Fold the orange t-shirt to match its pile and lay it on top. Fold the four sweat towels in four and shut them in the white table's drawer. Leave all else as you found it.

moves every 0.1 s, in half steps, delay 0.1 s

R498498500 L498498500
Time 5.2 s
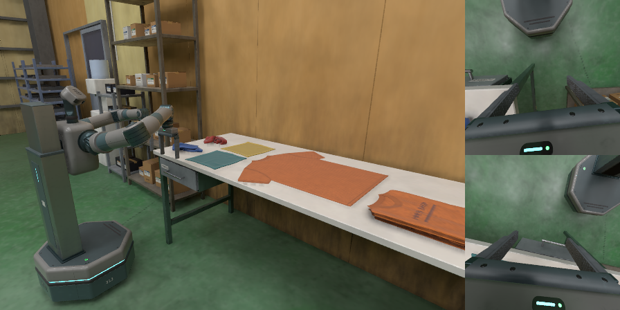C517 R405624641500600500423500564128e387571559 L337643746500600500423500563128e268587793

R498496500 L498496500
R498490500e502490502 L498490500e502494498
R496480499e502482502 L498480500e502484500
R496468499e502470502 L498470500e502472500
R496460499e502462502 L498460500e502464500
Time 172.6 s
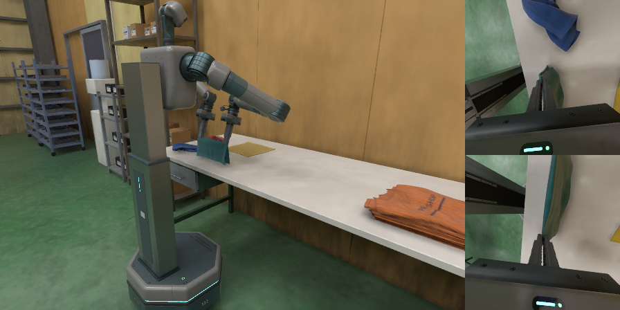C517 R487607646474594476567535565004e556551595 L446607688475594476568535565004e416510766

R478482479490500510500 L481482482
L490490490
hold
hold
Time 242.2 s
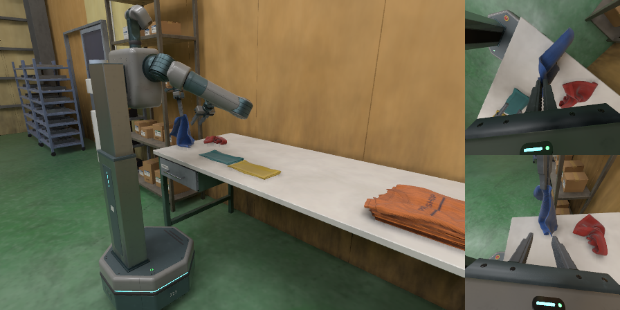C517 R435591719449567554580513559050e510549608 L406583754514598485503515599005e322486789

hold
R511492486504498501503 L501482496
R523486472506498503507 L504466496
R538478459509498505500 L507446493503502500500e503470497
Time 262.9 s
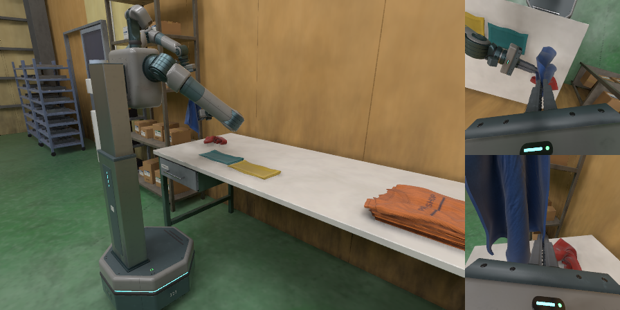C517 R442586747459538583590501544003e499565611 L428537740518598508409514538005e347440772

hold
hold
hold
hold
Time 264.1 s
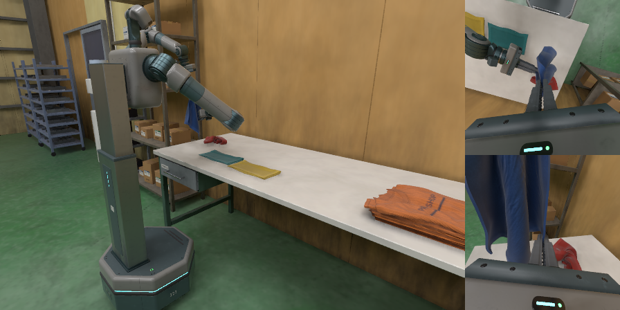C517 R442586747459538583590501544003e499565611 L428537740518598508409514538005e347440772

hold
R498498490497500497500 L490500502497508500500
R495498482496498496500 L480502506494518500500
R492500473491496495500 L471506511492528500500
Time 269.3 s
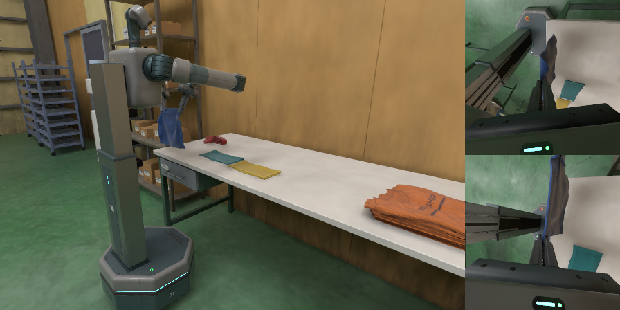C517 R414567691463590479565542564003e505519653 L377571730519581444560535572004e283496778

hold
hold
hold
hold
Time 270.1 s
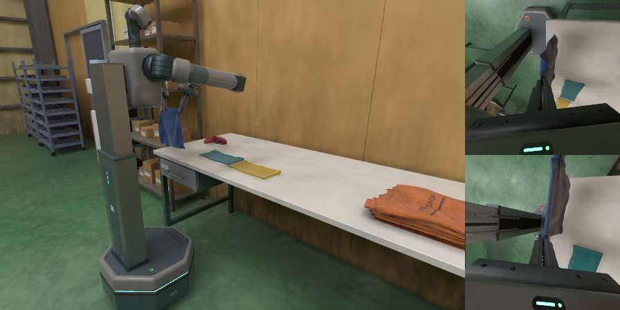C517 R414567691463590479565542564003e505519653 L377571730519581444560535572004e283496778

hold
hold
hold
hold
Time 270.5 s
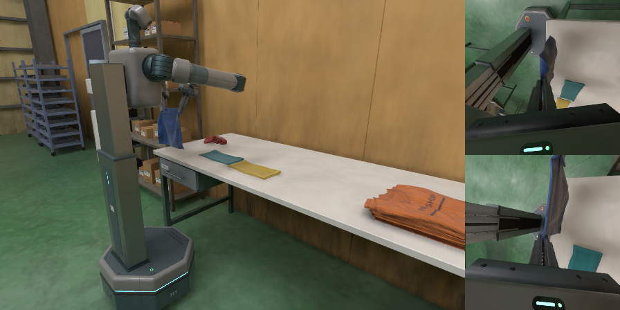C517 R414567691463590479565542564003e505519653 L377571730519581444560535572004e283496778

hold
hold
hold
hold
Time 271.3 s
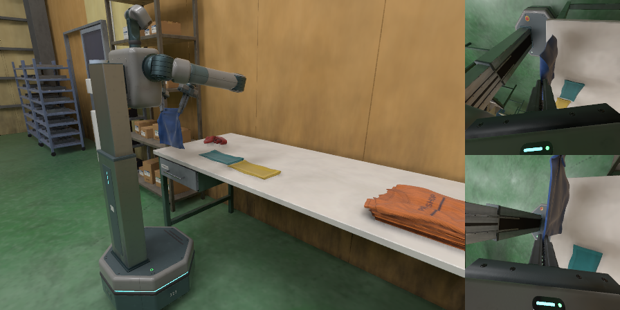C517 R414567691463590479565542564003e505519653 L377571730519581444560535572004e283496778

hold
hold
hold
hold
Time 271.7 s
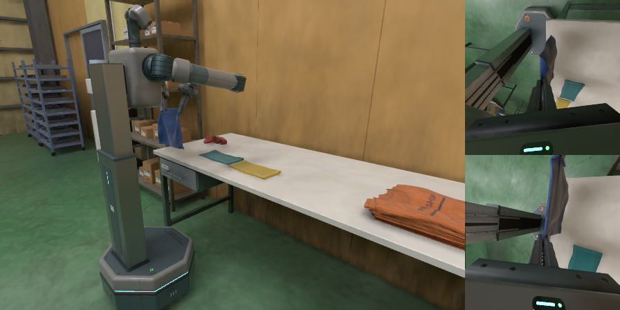C517 R414567691463590479565542564003e505519653 L377571730519581444560535572004e283496778

hold
hold
hold
hold
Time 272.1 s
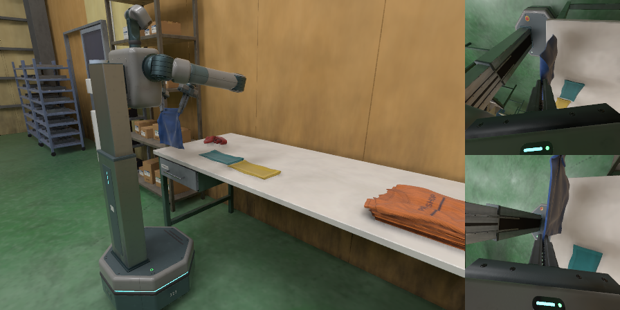C517 R414567691463590479565542564003e505519653 L377571730519581444560535572004e283496778

R503512500 L501512499
R506528500 L504528501
R511544505499500501500 L509544505
R516552509 L514550511
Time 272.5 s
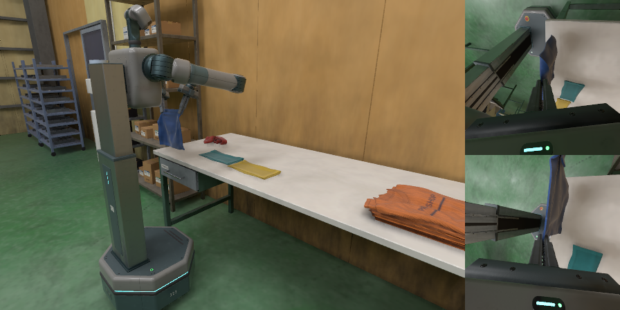C517 R415570691463590479565542564003e505520652 L378574730519581444560535571004e284496778

R523552516 L522550518e543502519
R528548520501500501500 L526548522500498503500
R532544525 L530542526500496506500
R533540529503502503500 L535538530502494507500
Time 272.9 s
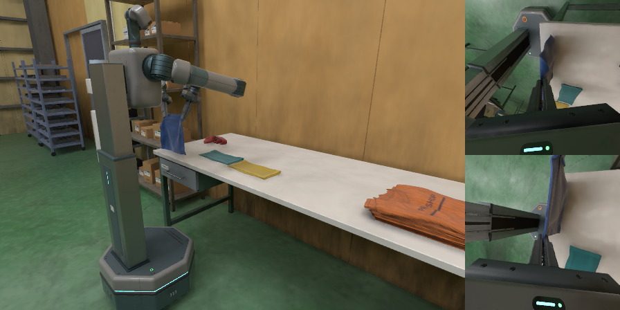C517 R419579694462590478564543564003e504525650 L381582734519580444560536572004e289497781

R536538531 L536536531502494510500
R536536531 L538536533502494510500
R536538531503500500500 L535538530503492511500
R535540530 L535540530503492511500
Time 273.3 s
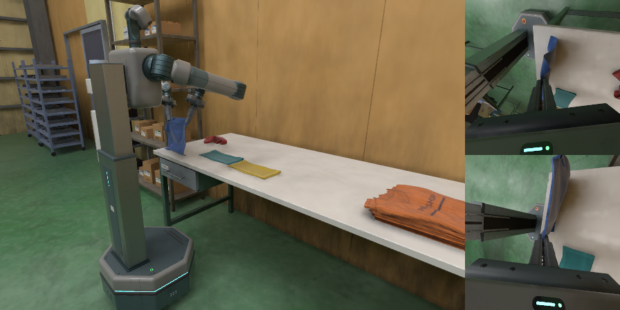C517 R425586700461590479564543564003e504529648 L388589740516582444555539574004e299498785

R533542529503500500500 L533542529503492511500e566506518
R532542527 L532542527503492511500e567504516
R535542527503500500500 L532542527505490513500
R533544526 L532542527505490513500
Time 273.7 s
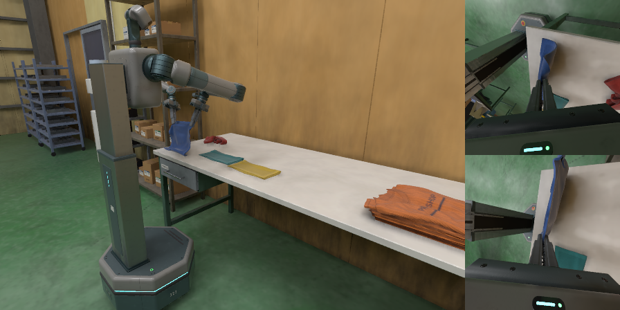C517 R430593706461590480564542564003e504532648 L393597745513583446549542577004e309499788

R533544526503500500500 L532544527505490513500
R532544527 L530544526505490513500e554528507
R532544527504500498500 L530544526506490511500e550532506
R532544527e490512507 L529544527506490511500e548532504
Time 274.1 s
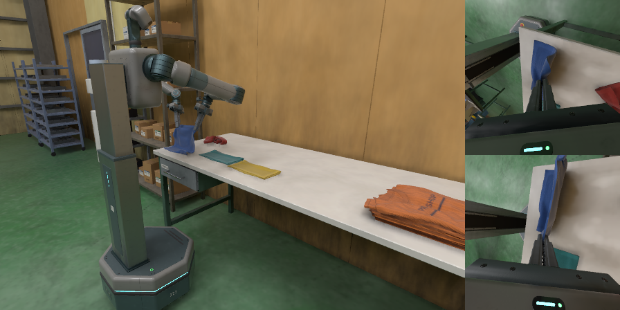C517 R437602711461590481564542565003e502536648 L400605751509585449540544580004e321502790

R532546527504502498500 L529544527506490511500
R533542529 L530542526505488513500
R533544526503502500500 L530544526505488513500
R533546526504500501500 L530544526506488511500
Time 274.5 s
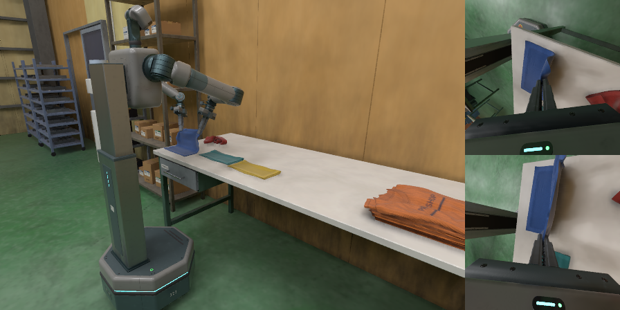C517 R442609716461590483565540565003e501537649 L404612755506587451533544583004e327506790

R533546526506500500500 L530544526506488511500
R532544527 L530544526506488511500
R530544526504502498500 L530544526506488511500e559520495
R530544526 L529544525506488511500
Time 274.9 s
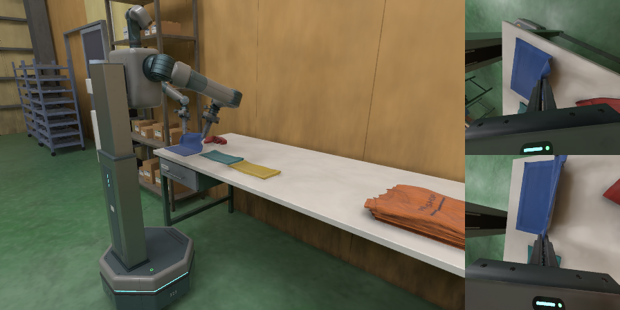C517 R447617721461591485565539566003e498540650 L409620760504589454525544586004e336510790

R533546526504500498500 L528542526507486510500
R532544527504500498500 L528540523507486510500
R532546527504500498500 L528540523507486510500
R530546526503500497500 L528540523507488510500
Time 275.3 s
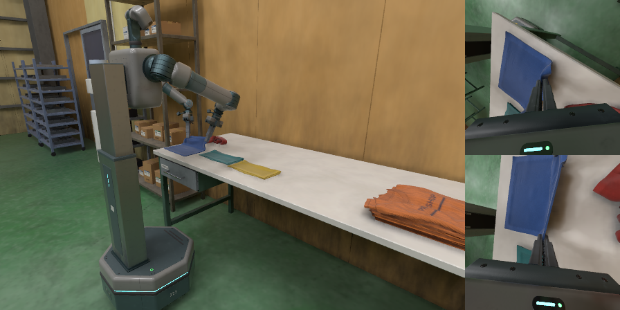C517 R453625726461591486565538566003e495543653 L414628764502590457515543589004e345513789

R530546526504500496500 L528538523510488510500
R532544525 L525536523512488508500
R529538522504500496500 L522530521510488507500e544514489
R525532518 L519522515507490504500
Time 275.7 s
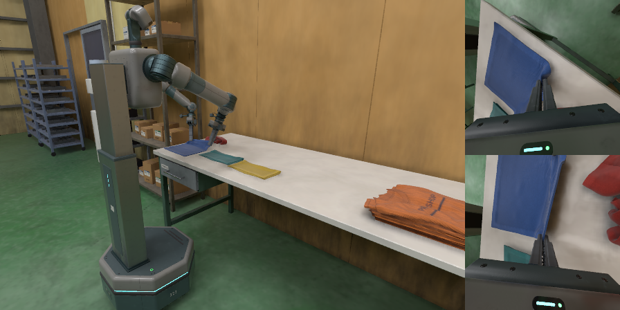C517 R458633731462592488566536566003e491546657 L419635769500592461507539592004e353518787

L512512508506494503500
R506508503 L506506503
L500500500
hold
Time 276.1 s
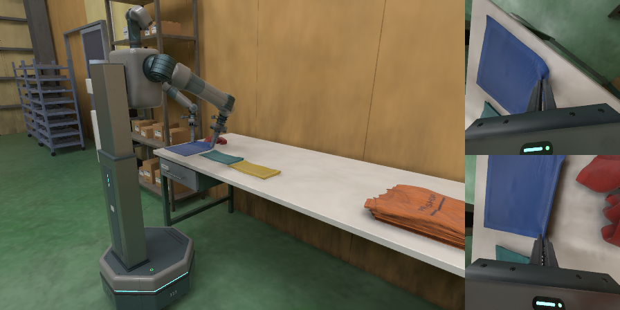C517 R461637733463592488566535567003e488547659 L421637771499593464503536593004e357519786

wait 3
R501498496 L500498497
hold
hold
R501496496503500500521 L500498497500498500531
hold
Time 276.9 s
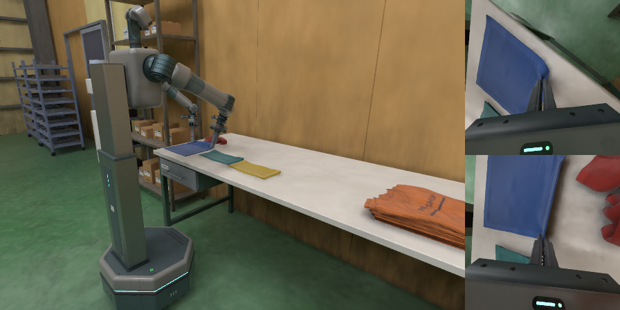C517 R461637733463592489566534567011e488547659 L421637771499593464503536593010e357519786

hold
R497498497500500500500
hold
hold
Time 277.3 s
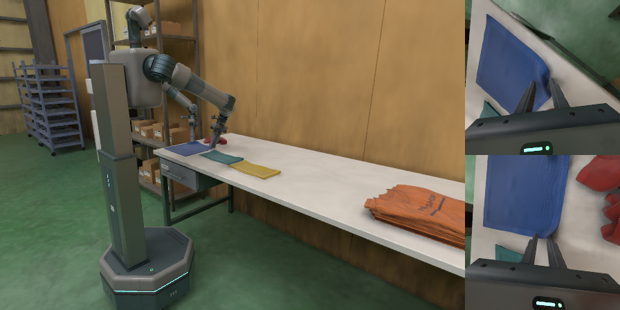C517 R461637733464593489566534567024e488547659 L421637771500593463502537593035e357519786

R500498497
hold
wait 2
R506486503501502499500 L500486500
R512476508504502496500 L502474504
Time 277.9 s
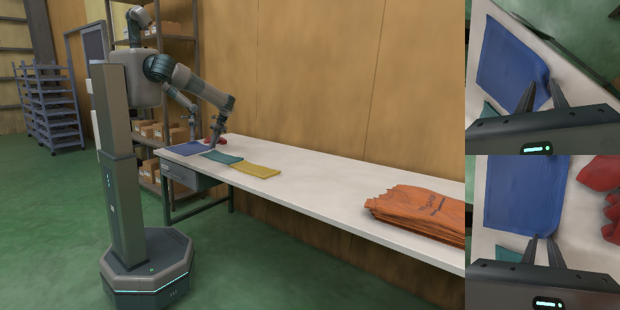C517 R461637733464592489566534567024e488547659 L421637771500593463502537593035e357519786

R514462511507502493500 L500458508
R512456508508500491504 L497450509501502501503
R507450504507500490500 L493446504504508498500
R503450497507500490505 L489446500508516494500
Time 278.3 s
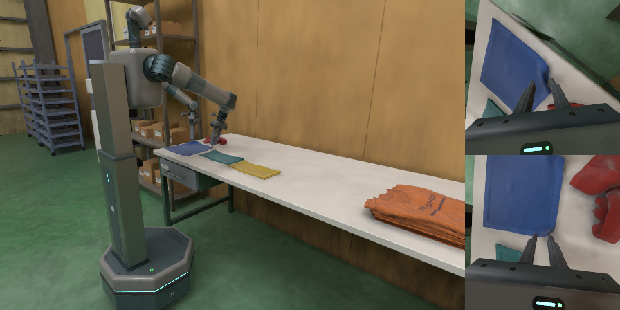C517 R463630735468595493568528568028e492543657 L421630772499593464504536593038e354514787

R500454494505500489500 L484452496513524493500
R495458490504500487506 L481458493517530491505e473472508
R494464489502500489500 L483464489517532491500
R494470486501500490506 L483470489517532491503
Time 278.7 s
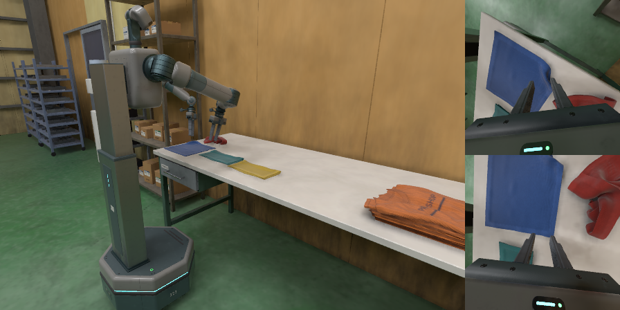C517 R463624734474597496570522568039e495540656 L418623772499596471518528594043e351508789

R491474486500500492500 L484474488517534491500
R490478482497500492503 L483478486517534494500
R490480485498500493500 L484482488515530495500e487488502
R491484486 L488486489513524495500e497494500
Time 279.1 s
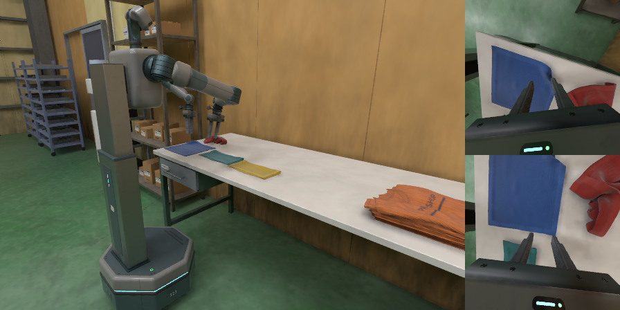C517 R461619732480598495571518568048e498536655 L415619770499598482539517590046e346503790

R494492489500500497500 L491490492e497500500
R497496492499500499500 L496496493504508498500
hold
hold
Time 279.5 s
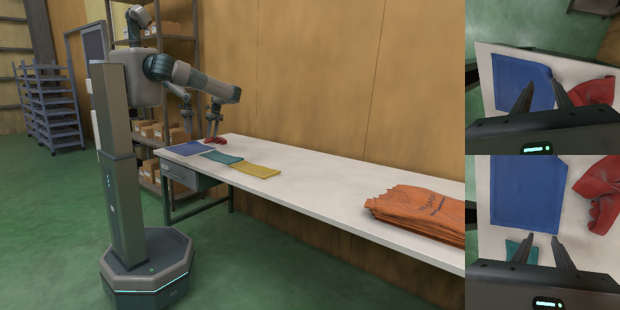C517 R461618731481598495571517568048e498535654 L414618770500599486545513588046e345503790

hold
hold
R487500490501500496500 L490498490503508500500
R473502482504500490500 L480500486507516498500e492510500
R458506474505498486500 L471504481511526497500e480520501
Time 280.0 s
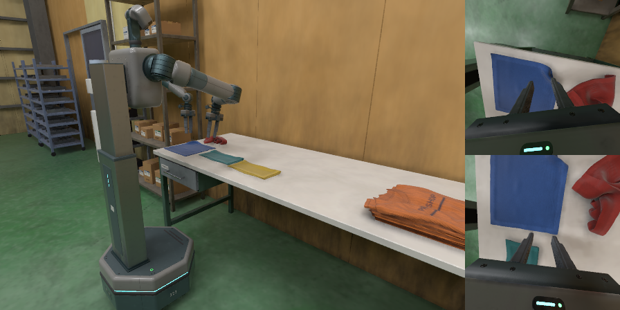C517 R460618731482598495572516568048e498535655 L414618769499599486547512587046e345503790

R448508470505498483500 L467508477514530497500e480520501
R445516468505498483500 L464516474514532497500
R444524466505500483500 L464522474513530498500
R449532463505500486500 L464532474511528500500e487530499
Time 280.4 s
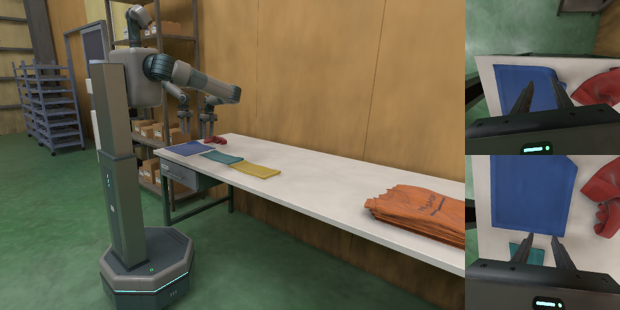C517 R452620727491600497572508569048e498535655 L409620766499600493560506580046e341505790

R452536466504500487500 L465536473510522498500e484546496
R458544466 L468544473507516498500
R461548469501500496500 L471548473
R471548473 L477548478
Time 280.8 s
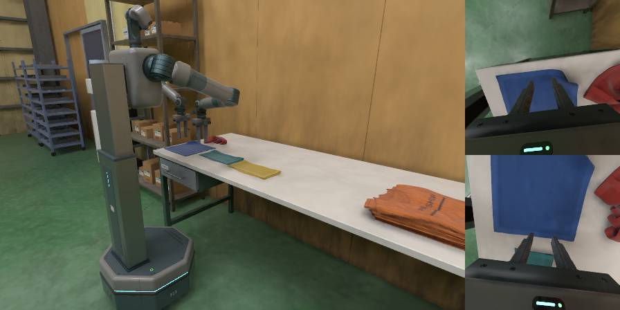C517 R443627721499600500572501569048e494541655 L402627762500600499571501570046e338512790

R481542479 L484542482
R490528488 L491526489
L496512493
hold
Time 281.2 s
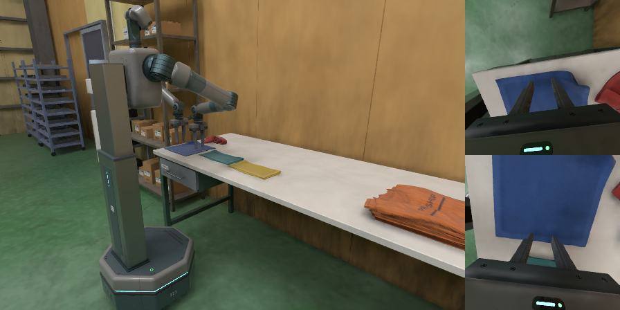C517 R440634718500600500572500569048e493545655 L400634759500600500572500570046e338516789

hold
hold
R500506497 L501504499
R500518497 L501514499
R500528497 L500518497
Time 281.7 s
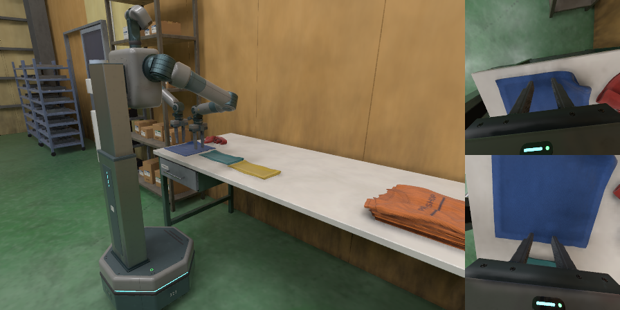C517 R440634718500600500572500569048e493545655 L399634759500600500572500570046e338517789

R500530497 L500514497
R500524497 L500504497
R500514497
R500508497
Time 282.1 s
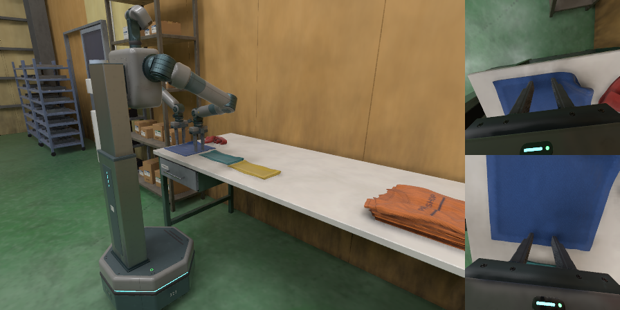C517 R440640718500600500572501569048e491548654 L400637759500600500572500570046e339518789

R500506497 L500498497
R500504497 L500502497
L500504497
L500504497
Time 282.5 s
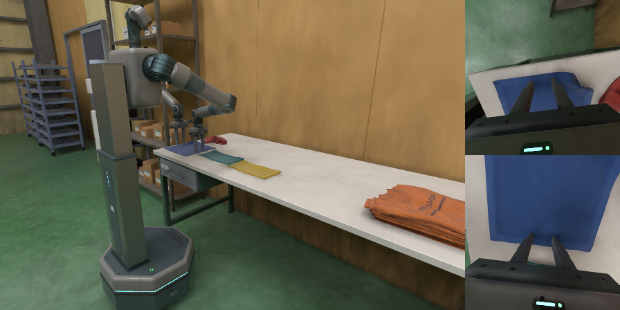C517 R440640718500600500572500569048e491548654 L399637759500600500572500570046e339518789

L500502497
R500502497500500500490 L500502497500500500495
R500502497500500500490
hold
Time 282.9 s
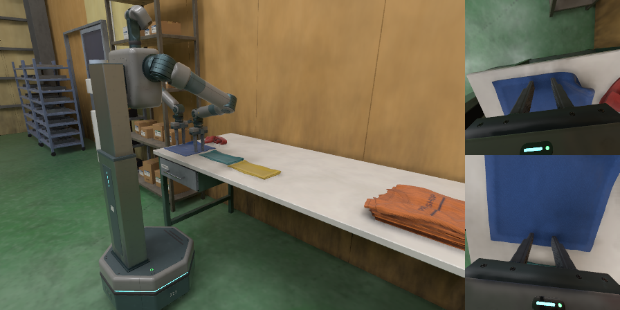C517 R440640718500600500572500569038e491548654 L400638759500600500572500570041e339519788

R498504496500498500503 L500500497
R498504496500498500496 L499500499501500501494
hold
R500502497500500500500 L499500499
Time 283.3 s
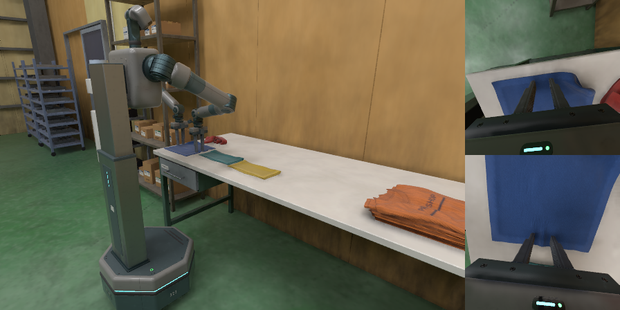C517 R440640718500600500572500569039e491548654 L400638759500600500572500570035e339519788

L500502497
R500502497500500500492 L500502497500500500494
hold
R498504496
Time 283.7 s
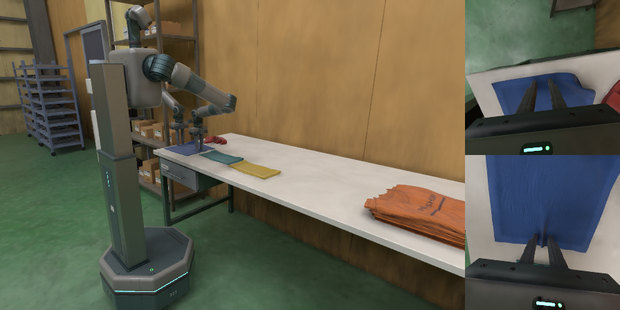C517 R440640718500600500572500569027e491548654 L399639759499600500572501570029e339520788

L500500497
R498504496500500500494 L500502497500500500493
hold
hold
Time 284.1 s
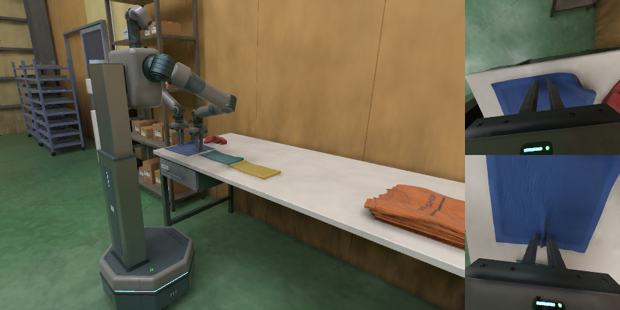C517 R440640718500600500572500569021e491548654 L399639759499600500572501570022e339520788

hold
R498502496500500500493 L500500497500500500491
L500502497
L500502497500500500503
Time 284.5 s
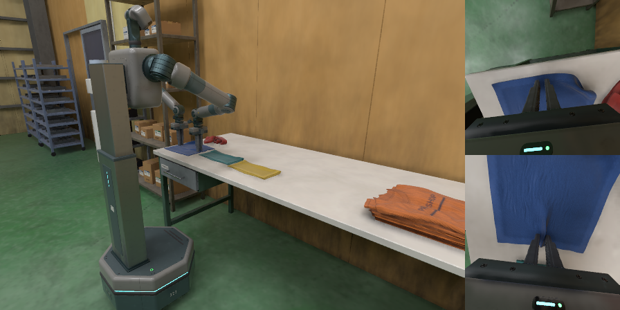C517 R440640718500600500572500569015e491548654 L399639759499600500572501570014e340520788

R500504497
R500504497500500500494 L499502499500500500492
L499502499500500500492
L499502499500500500492
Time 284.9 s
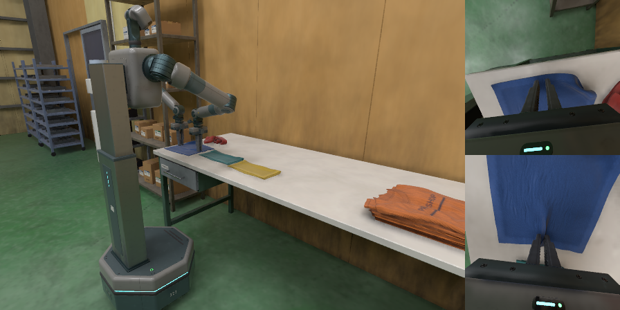C517 R440640718500600500572500569009e491548654 L400640759500600500572501570008e339520788

hold
R498502496500500500495 L500502497500500500495
R498504496500500500495
hold
